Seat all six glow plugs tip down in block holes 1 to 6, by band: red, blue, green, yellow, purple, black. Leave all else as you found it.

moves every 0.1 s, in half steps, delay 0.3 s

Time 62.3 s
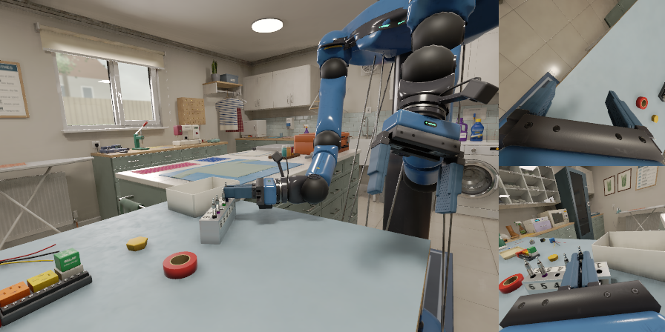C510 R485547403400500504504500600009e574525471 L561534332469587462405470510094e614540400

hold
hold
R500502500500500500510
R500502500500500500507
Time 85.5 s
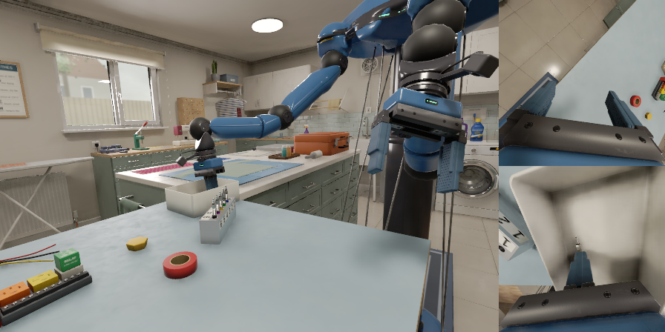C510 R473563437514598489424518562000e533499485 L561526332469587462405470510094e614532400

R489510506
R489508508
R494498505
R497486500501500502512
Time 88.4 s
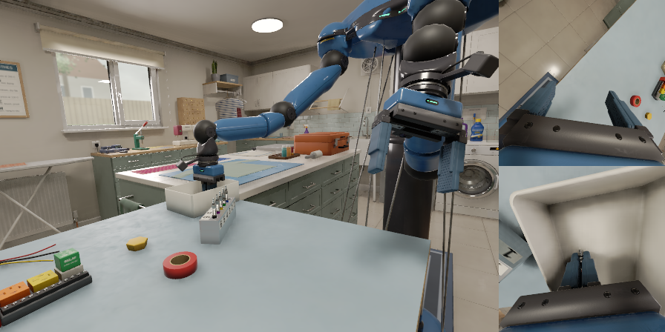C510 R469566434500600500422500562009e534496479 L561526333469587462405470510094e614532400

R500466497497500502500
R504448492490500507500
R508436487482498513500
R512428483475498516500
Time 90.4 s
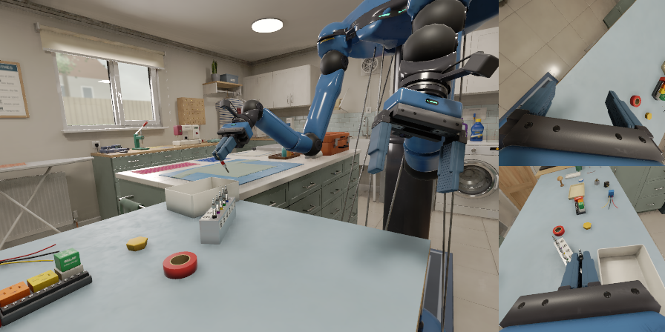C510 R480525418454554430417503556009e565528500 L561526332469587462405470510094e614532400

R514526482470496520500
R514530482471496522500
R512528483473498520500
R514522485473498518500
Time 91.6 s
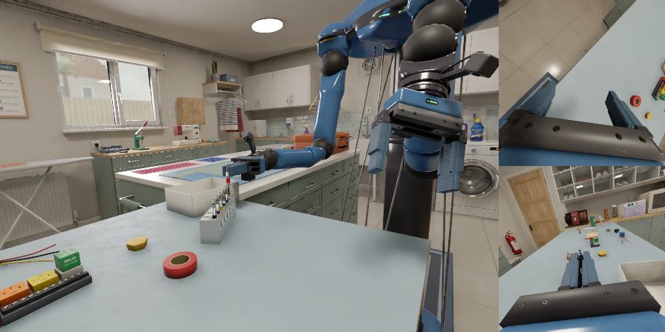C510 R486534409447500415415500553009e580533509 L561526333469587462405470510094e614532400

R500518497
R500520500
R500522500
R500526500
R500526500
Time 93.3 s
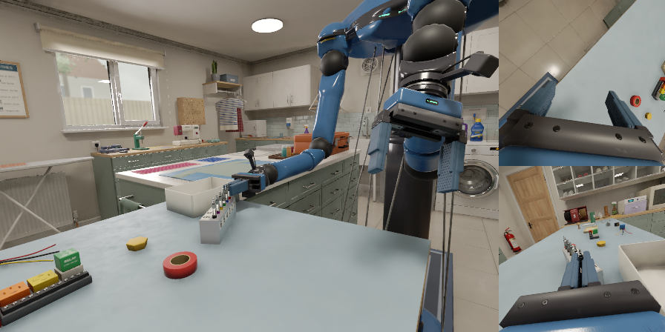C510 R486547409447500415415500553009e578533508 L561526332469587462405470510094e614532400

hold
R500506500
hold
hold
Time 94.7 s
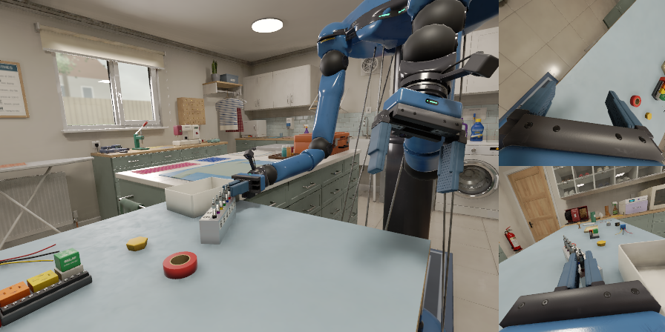C510 R486548409448500415415499552016e578533508 L561526333469587462405470510094e614532400

R500440500
R500436503503502498500
R499446506508502494500
R498468514514502489500
R494492525522502483500
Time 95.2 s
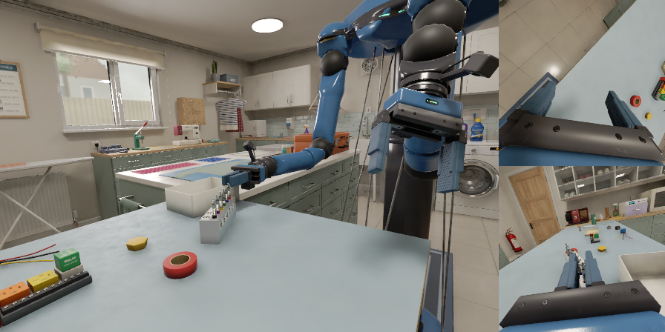C510 R486539409448500415415499552016e579533509 L561526332469587462405470510094e614532400

R493504530527504480500
R491506532529506478514
R491506532529506478500
R493504530529504478500
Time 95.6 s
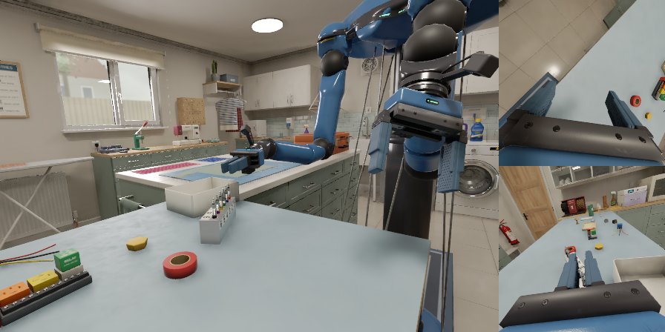C510 R486533413447517417415500553016e580533510 L561526332468587462405470510094e614532400

R496506531532504479500
R496510531532504479500
R493516530529504478500
R493520530529504478500
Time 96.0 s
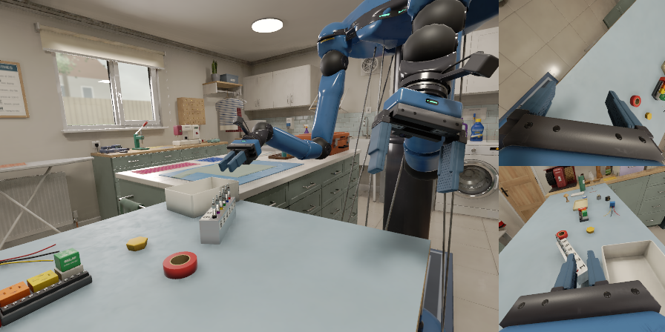C510 R484533420449543425418502557029e577533509 L561526333468587462405470510094e614532400

R496528531530504480500
R496534531530504480500
R496532531529504478500
R494526529529504478500
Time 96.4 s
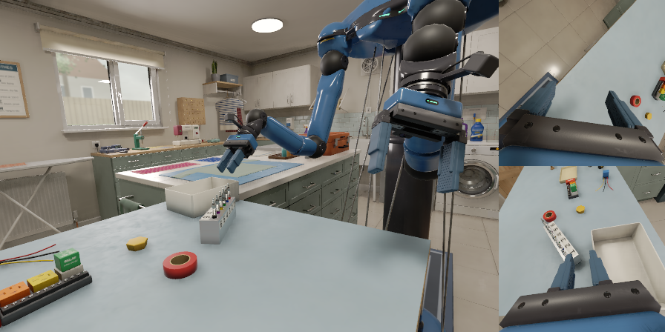C510 R483537427456566439420502560030e571530505 L561526333469587462405470510094e614532400

R495520524524504485500
R499512516516502491500
R502508509508500494500
R500502503503500498500
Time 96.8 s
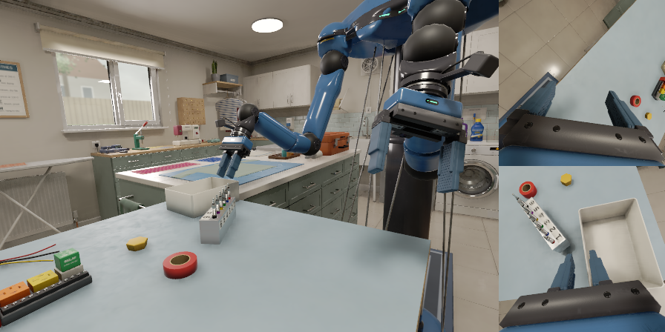C510 R482543434466583456422501563030e564527501 L561526333469587462405470510094e614532400

R500502500
hold
hold
R500512500
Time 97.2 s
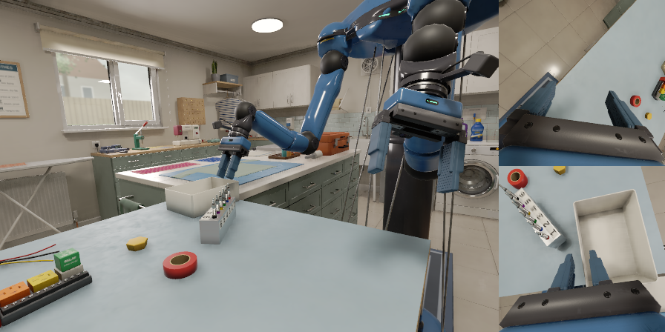C510 R482544435468587461423500563030e561526499 L561526333469587462405470510094e614532400

R500526500
R500542500
R501554502
R501548502
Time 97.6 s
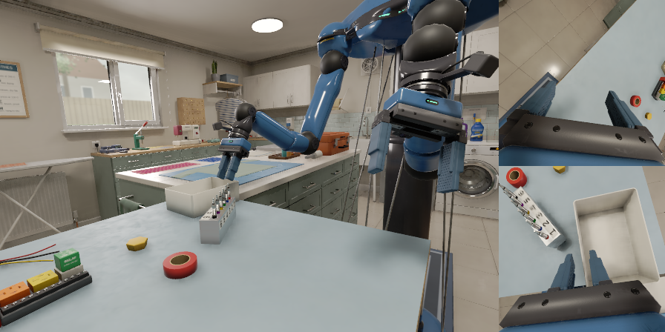C510 R482545435468587461423500563030e562526499 L561526332469587462405470510094e614532400

R500532500
R500516500500500500500
R500508500
hold
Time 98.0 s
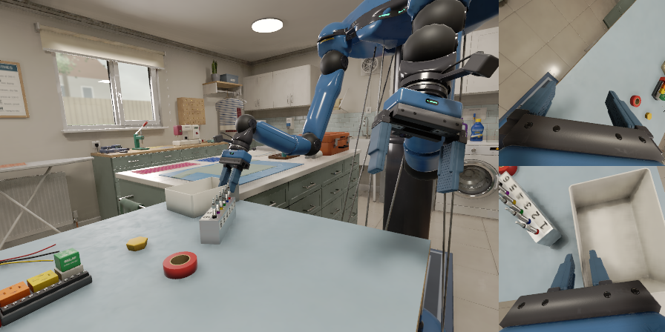C510 R482555435468587461423500563030e564527501 L561526333469587462405470510094e614532400

R500502500500500500470
hold
hold
hold
hold
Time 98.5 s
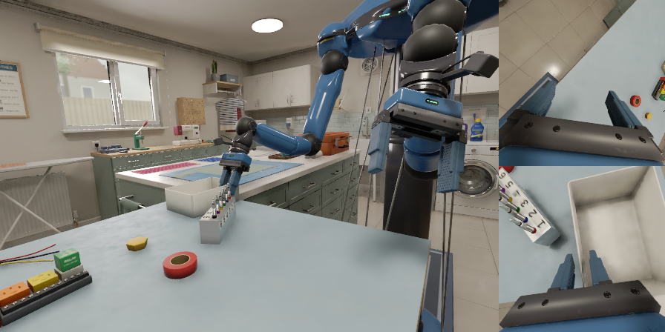C510 R482556435469587461423500563030e564527501 L561526332469587462405470510094e614532400

hold
hold
hold
hold
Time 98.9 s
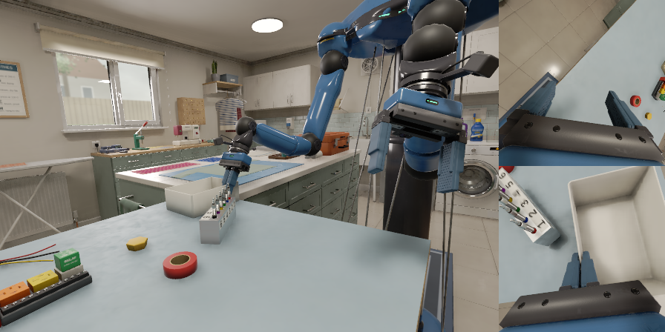C510 R482556435469587461423500563007e564527501 L561526333469587462405470510094e614532400

hold
R500500500
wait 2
R498502497
R491504492
R484504485
R478504477
R473504470
R468504467
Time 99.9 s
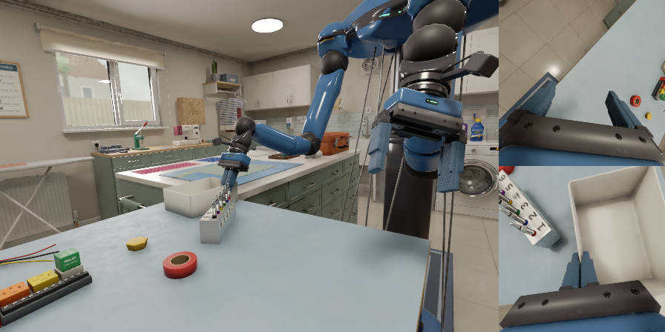C510 R480556434469587461423500563007e564527500 L561526333468587462405470510094e614532400

R466504468
R466504468
R465504466
R465504466
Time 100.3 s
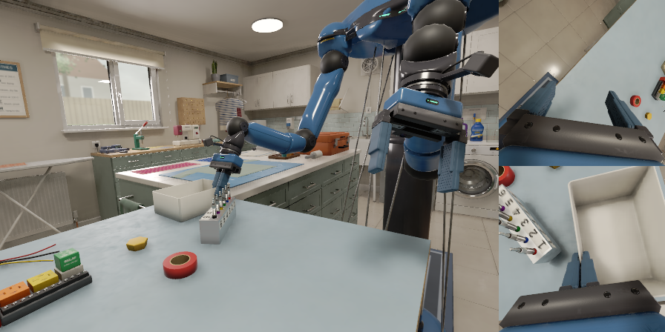C510 R474556427469587461422500563007e558523496 L561526333468587462405470510094e614532400

R470504470
R475504474
R481504482
R489504488500500500523
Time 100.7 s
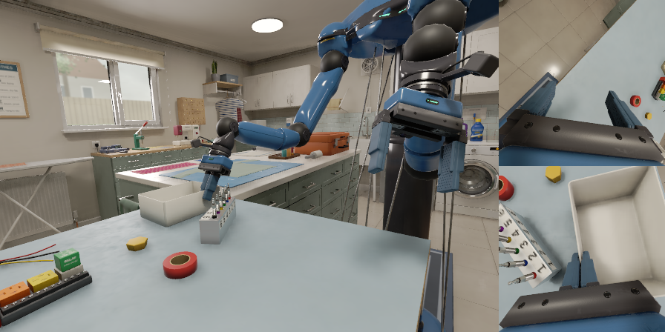C510 R467556420469587461423500563007e550517490 L561526333468587462405470510094e614532400

hold
R499504498
hold
hold
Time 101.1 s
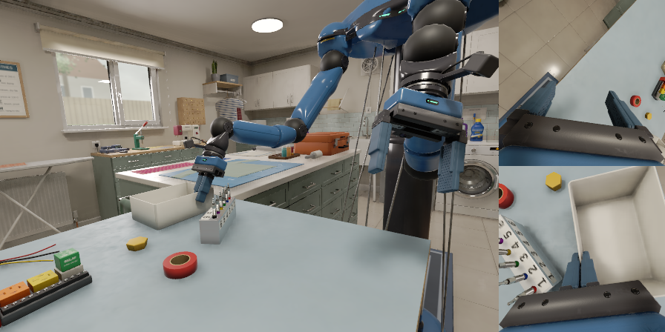C510 R463556417469587461423500563007e546512486 L561526333468587462405470510094e614532400

hold
hold
hold
hold
R500494500
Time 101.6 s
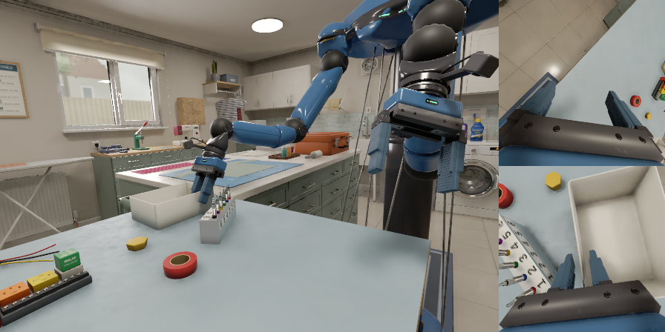C510 R463557416469587461423500563030e546512486 L561526332469587462405470510094e614532400

R500486500
R505472506
R511458514
R520446527
R530440537498500501500
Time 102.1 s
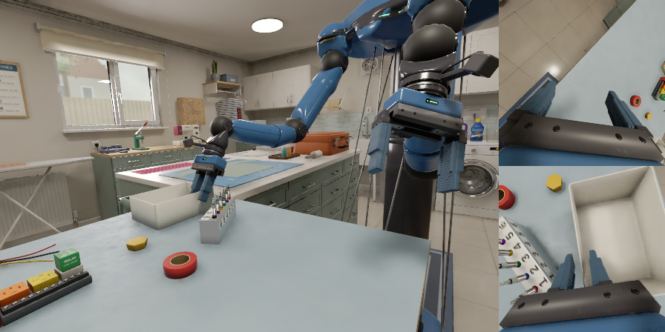C510 R463555417469587461423500563030e546512486 L561526332469587462405470510094e614532400

R534438542
R535438544498500501515
R534448542
R533462540500500500530
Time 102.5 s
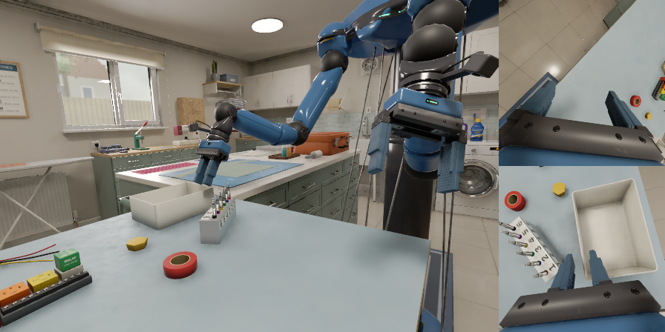C510 R467543422468586461423500563030e549516489 L561526332469587462405470510094e614532400

R524474529
R514486519
R506494508
hold
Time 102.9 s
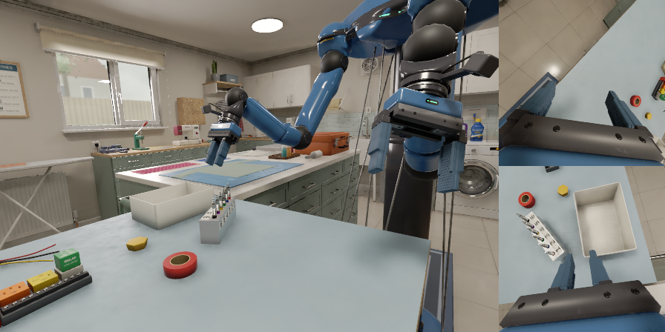C510 R475531431467585460423500563030e553520494 L561526333469587462405470510094e614532400

R500504500
hold
hold
hold
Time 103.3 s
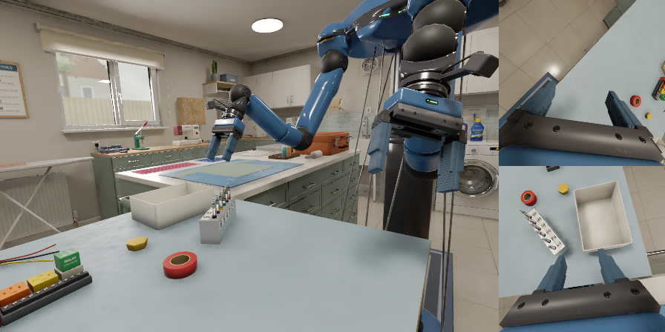C510 R477529434467586460423500563060e554521495 L561526333469587462405470510094e614532400

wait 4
R500500500498500501500
hold
hold
hold
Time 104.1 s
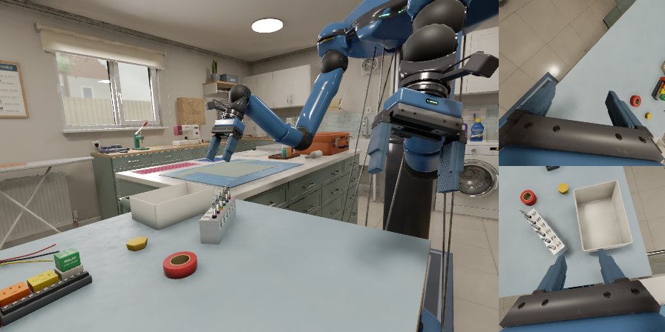C510 R477529434467586460423500563060e554521495 L561526332469587462405470510094e614532400

hold
hold
hold
hold
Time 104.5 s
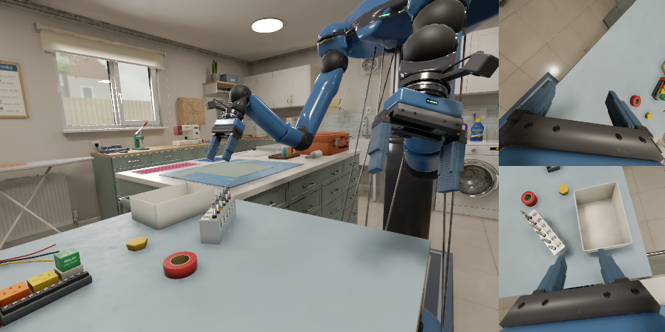C510 R477529434467585459423500563060e554521495 L561526333469587462405470510094e614532400

hold
hold
hold
hold
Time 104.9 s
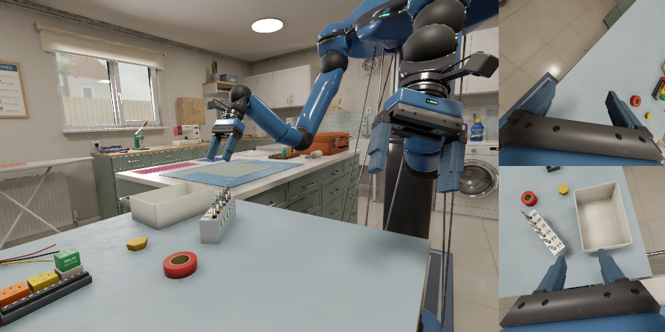C510 R477529434467585460423500563060e554521495 L561526332469587462405470510094e614532400

done
